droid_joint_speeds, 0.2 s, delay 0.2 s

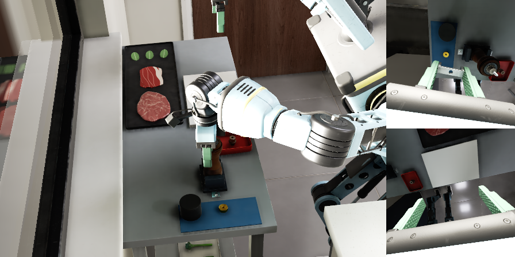R joints 159 45 -98 96 -60 106 -126, 465 -247 319, 1 0 -100, 0 -100 0, 110. L joints 149 37 -110 86 114 -90 35, 558 234 203, 0 -1 -100, -16 -99 1, 48. Torso joints 374. Camera 656 1341 1235, -4 -76 -65, -99 10 -5

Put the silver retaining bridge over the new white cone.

[0.02, 0.00, 0.01, -0.01, 0.01, 0.01, 0.00, 0.00, 0.02, -0.40, 0.06, 0.03, 0.14, 0.13, 0.32, 0.65, -0.006]
